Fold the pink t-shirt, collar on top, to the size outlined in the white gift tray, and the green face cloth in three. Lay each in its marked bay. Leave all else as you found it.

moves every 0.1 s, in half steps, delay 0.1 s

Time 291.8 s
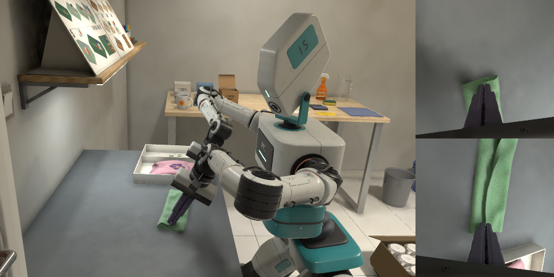C519 R485649543454589496411455507002e502579618 L478649490456589512411455508003e528580411

R506498499500500490500 L504500499498504489500
R506498499499500485500 L506498499497504485500
R506498499499500485500 L508498500497504485500
R506500499499500485500 L508498500497504485500
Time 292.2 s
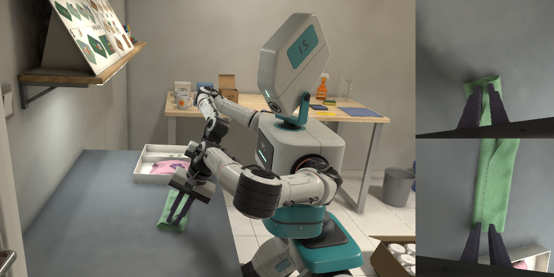C519 R487649543462592496408462507016e502579619 L479649490463592511408462511016e528579411

R506500499499500487500 L506500499499504487500
hold
L500500500500502498500
L500500500
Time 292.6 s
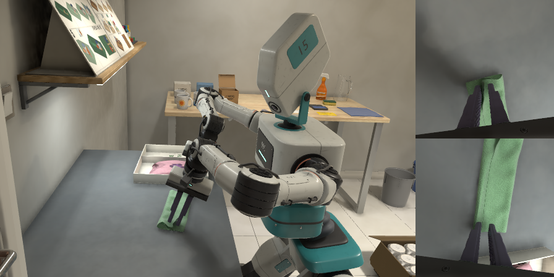C519 R488649543468595496405469507016e502580620 L480649490470595511406469514016e527579412

hold
hold
R506500499498500498500 L504500499498500498500
R513500499499500494500 L511500498499502496500
R523498499499500487500 L521498498498504491500
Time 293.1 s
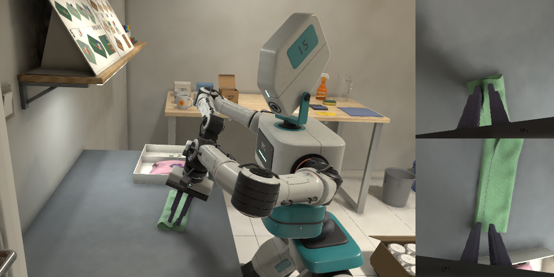C519 R488649543469595495405469508016e503580621 L481649490471595511406470514016e527579412

R531496497500498484500 L529496498497508487500
R533486501501488486500 L529490496499516487500
R528478504502478490500 L530484494499522487500
R519474508502470492500 L524476491498528489500e515488489
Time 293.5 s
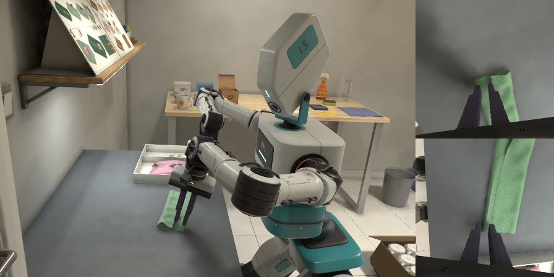C519 R494647542479598494402479504016e503580621 L486648490480597512405477521016e528579412

R510474508501466494500 L516470493499532496500e514490491
R500478508502464498500 L504474491498534502500e510496494
R492482507504462501500 L498482491495534503500
R488486508504464501500 L491484494495534505500
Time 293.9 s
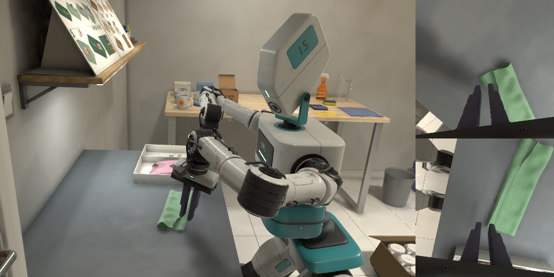C519 R496642544484598491404482480016e505579625 L490642488486598514412481543016e530577410

R488488508502464500500e509500514 L489486494496534507500
R487490505502464502500 L487488493496532507500
R485492505502464502500 L487490495496532507500
R484494507503462503500 L486494497494534507500
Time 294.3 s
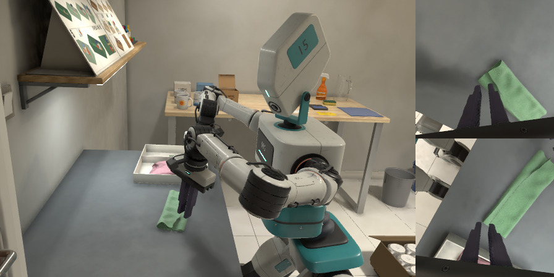C519 R494639546486598489413482454016e507580628 L488639486485598515426479564016e531578409

R483494504503462503500 L486496497494534507500
R485496503502464502500 L488498497496534507500
R487498505502464502500 L488498497496534507500
R487500505502464502500 L488500497498534508500
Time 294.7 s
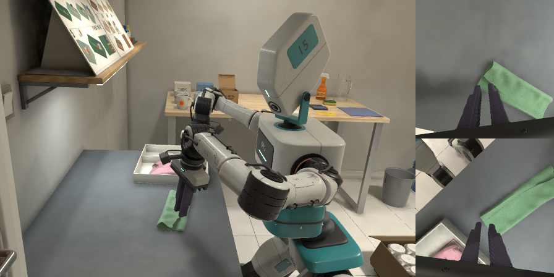C519 R490638547488598487430482431016e507582629 L485638486484597516447478582016e531579409

R485500503501464504500 L490500498498532508500
R485500501501464504500 L490502498498532510500
R487500501499464506500e505504507 L490500500496534509500e505500497
R487502503499464506500 L490502500496534507500
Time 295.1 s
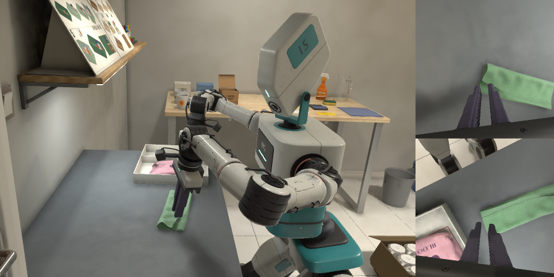C519 R487638547489598485452481414016e507584630 L483638485482597518470477593016e531581408

R487502503499464504500 L490502500498534508500
R485502501501466504500 L490502498498532508500
R488504499501470504500 L490502498499528506500
R490502500499474504500 L492502500499522506500
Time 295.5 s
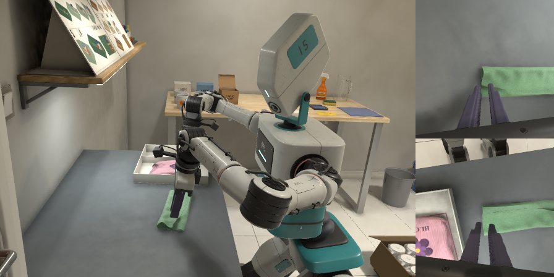C519 R484638548490598482477480405016e508586632 L481638485481596521496478598016e532582407

R492502500500480502500 L494502501499518506500
R496502501500488502500 L496502499497512503500
R498502500500492502500 L498502500500506502500
L500500500500504500500
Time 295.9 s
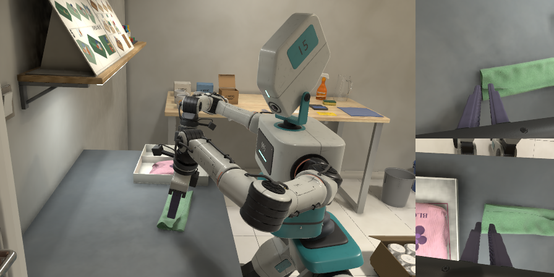C519 R483639548491598480492479402016e508588632 L479639485481596522511480597016e532583407

L500500500
hold
hold
R498502500502500500520 L496502501498498500520
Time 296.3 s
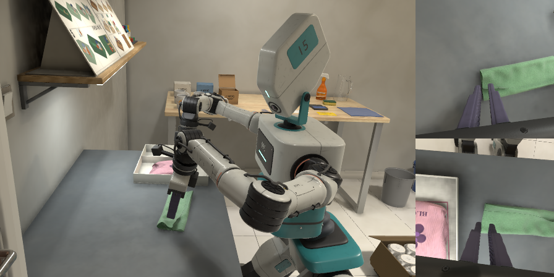C519 R483639548491597480494479402016e508588632 L479639485481596522512480597016e531583407

R497506497502500498500 L491506504
R495510495502500498500 L486510509497500497500
R495514493502500498500 L481514512495500497500
R494518490504500499500 L483518513493498496500
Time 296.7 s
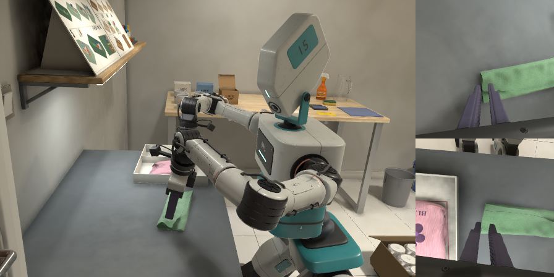C519 R482640547492598481494481402028e507588631 L477640486482596521512481598016e529583409

R494518490505500497500 L487520512491498496500
R497520493505500497500 L492522507493498496500
R499520496505502497500 L497522503495498497500
R501520494505502495500e491498486 L504524501494500499500e492498510
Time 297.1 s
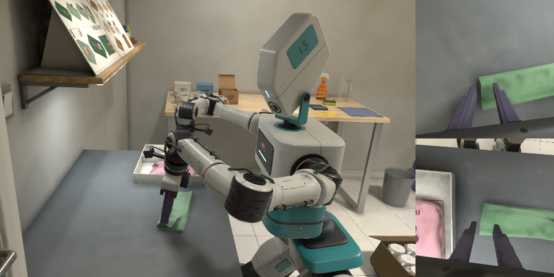C519 R481644545494599484494484401036e505589628 L474644488485598515510487599036e524583414

R499520494505500495500 L510526502496500499500
R499520496503500495500 L516522501498500498500
R500522498503500497500 L521518496
R500520500503500497500 L521514496
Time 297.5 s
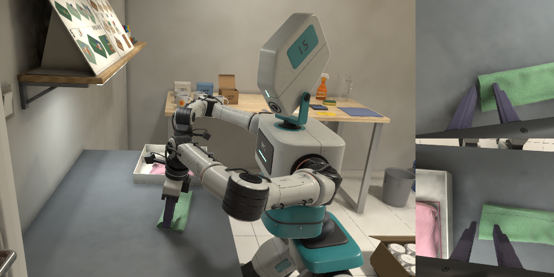C519 R481648544497599488492488401036e503589624 L476649488487598512509489599036e523584415

R500518500 L519512498
R500514500 L515510499
R500508500 L508508500
R500504500
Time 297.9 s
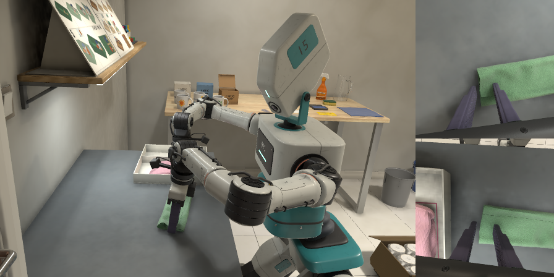C519 R481652544499599489492489401036e502591624 L480652488487598512509489599036e524585413

hold
hold
R499502496498500500490 L503504505500500498490
R500502492 L502504509502500498500
R500502492 L502504509
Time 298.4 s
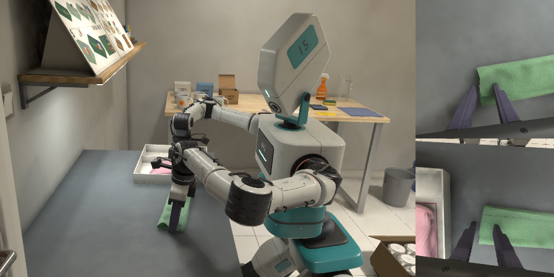C519 R481652544499599489492489401037e502591623 L480652488487598512509490599036e524585413

R499502494
hold
L501502506
hold
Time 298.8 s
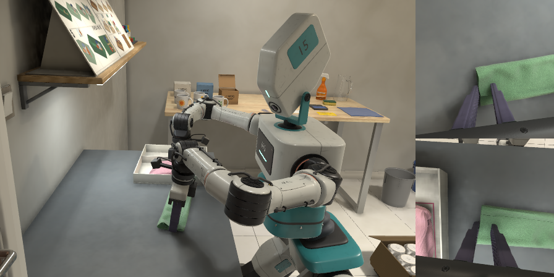C519 R481652543499599489492489401026e501591623 L480652488487598512509489599026e524585414

hold
hold
R499500496494500501490 L501502506506500499490
R498500491489500502500 L502502511511502498500
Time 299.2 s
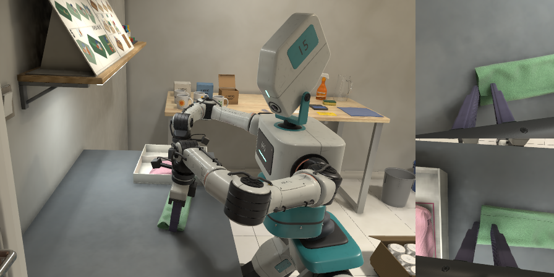C519 R481652543499599488492488401026e502591623 L480652489487598513509489599026e523585414

L500502510
R500502498 L499502506504500501500
L499502504
hold
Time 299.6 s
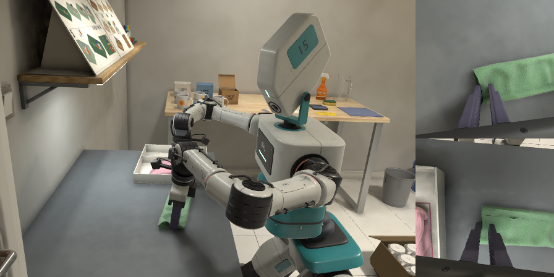C519 R481652542498599484492484402016e502592625 L481652490487598517510485598016e524586413

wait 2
R499500496496500499495 L501502506504500499495
R500498492494500501500 L500500510506502499500
L500500510506502499500
R499500496498500500497
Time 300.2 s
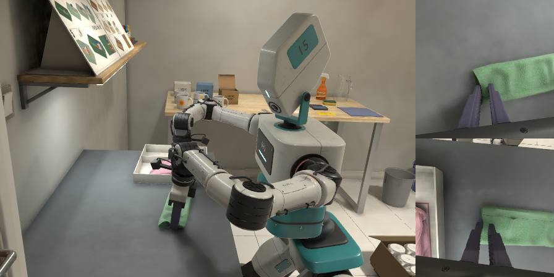C519 R481652541498598482492482402011e503593625 L481652491488597519510483598016e525587412

L500500500500500500496
R500502498500500500497 L500502500500500500500
R500502500 L500502500
hold
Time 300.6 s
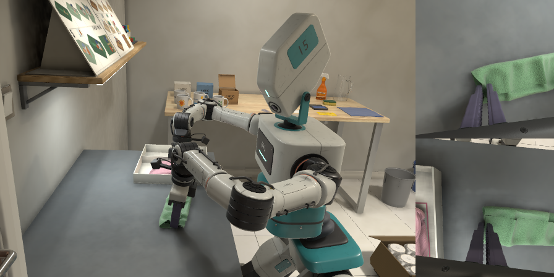C519 R481652541498598481492481402005e503593625 L481652492488597520511481598010e525587412

L500502500500500500497
hold
hold
L498502498500500500495
L499502494
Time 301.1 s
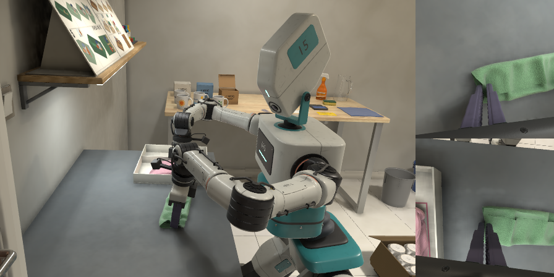C519 R481651541498598481492481402005e503593625 L481652491488597520511481598008e525587412

L498504491
L498504491
hold
hold
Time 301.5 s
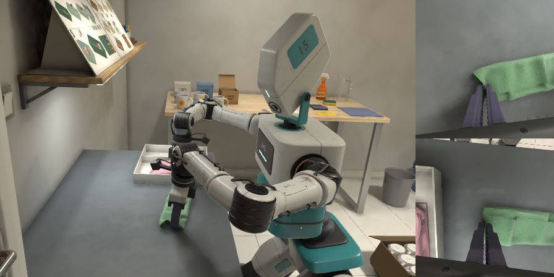C519 R481651541498598481492481402005e503593625 L481652490487597521511481598008e526587411

hold
R500500502500500500500 L499500496500498498500
R500494502498500500500 L499492496502500498500
R501486504496500499500 L499484496504500499500
R501478506496500501497 L499476496504500501500
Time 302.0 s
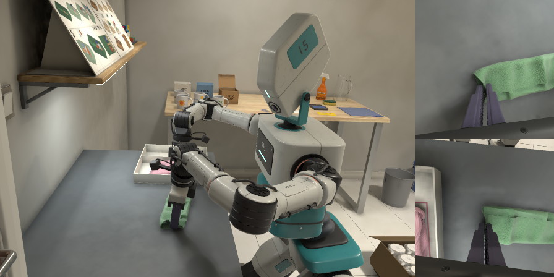C519 R481650541498598479492479402003e503593626 L481651490488597522511479597007e526587410

R499474506494500501500 L499472496506500499500
R499474504494500501500 L499472496506502499500
R500474502492500500504 L498472498506502499500e512490490
R502474502492500500500e511490515 L500474498506500499500e512490492
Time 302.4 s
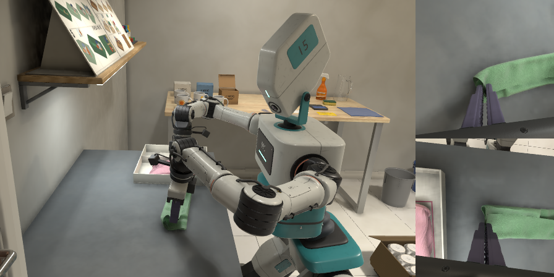C519 R481645542498597475492475404003e505592629 L480645489489596526511475596007e529587408

R502478502 L500478500506500499500
R500484500496500501500 L500484500
L498492500502500500500
R500498500
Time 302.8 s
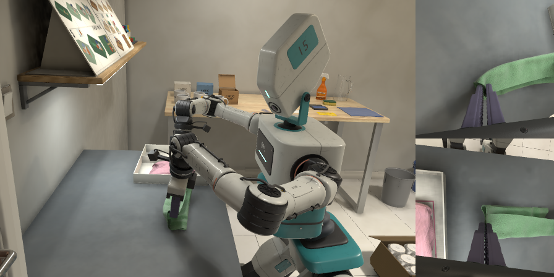C519 R481641542497596471493471405003e507590631 L481641489489595530511472595007e530585407

R500500500
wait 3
R500506500 L500508498498500498500
R500512500 L500514498
R500516500 L500520500497500497500
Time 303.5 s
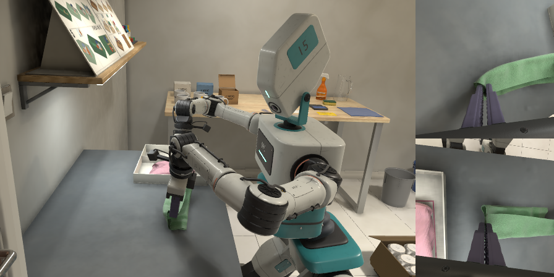C519 R481641542497596471493471405003e507591632 L480641488489595530511472595007e530586407

R500518500 L500524500495500497500
R500520502 L500528498495500497500
R500520502 L502526498497500497500
R500516500 L500522498497498497500
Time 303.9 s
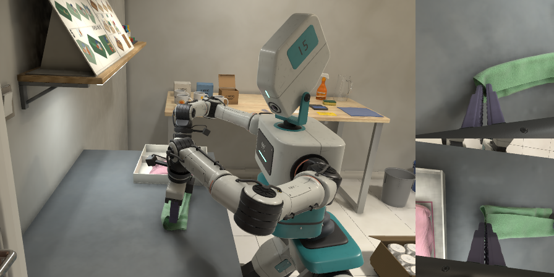C519 R481645542497596471493470405003e507593632 L480646488492596527511474596007e529587408

R500512500 L500516500497498497500
R500508500 L500510500
hold
hold
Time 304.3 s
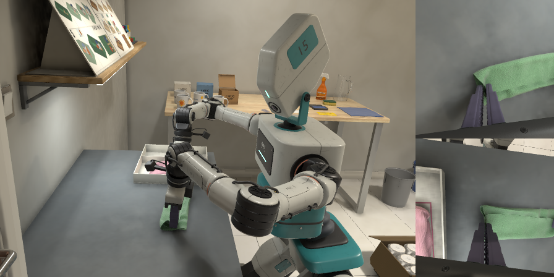C519 R481648542497596471493470405003e507594632 L480650488493597525509476597007e527588409

hold
L500498498496500499522
L499496496494500499500
L497496493492500498500
